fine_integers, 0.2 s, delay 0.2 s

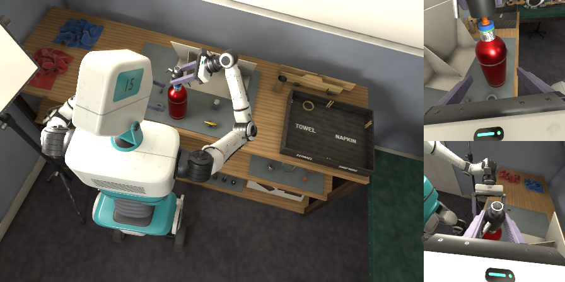R 468 -78 294, -2 79 -61, 100 2 0, 52. L 453 -12 145, 16 -82 -56, -98 -19 0, 128. Base. Camera -316 -244 1271, 46 -3 -89, 14 -98 10
46767,-7774,29361,-16553,-16871,-8147,5151,45264,-1159,14513,18057,-14922,9619,12797,0,0,0

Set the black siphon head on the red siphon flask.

46723,-7784,26900,-16567,-16862,-8158,4150,45255,-1165,14522,18056,-14925,9620,12797,0,1,-2
